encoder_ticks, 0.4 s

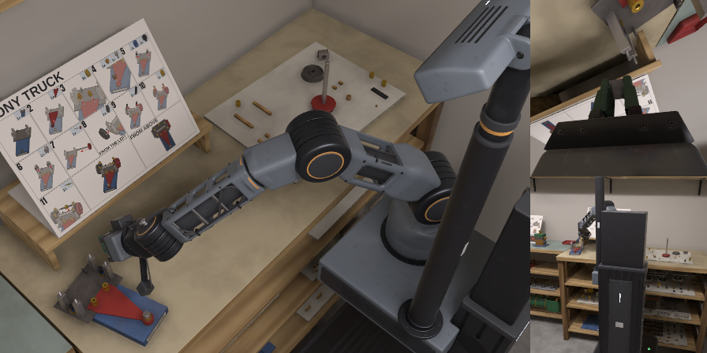R joints -57 47 79 -70 35 -62, 500 488 117, 75 16 -64, 2 97 26, 17. Torso joints 505. Base. Camera -237 817 1186, 44 -48 -76, -73 -68 0
1402,2582,2947,1255,2447,1342,17,505,0,0,2048

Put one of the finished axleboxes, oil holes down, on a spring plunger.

1393,2626,2890,1182,2433,1165,0,505,0,0,2048
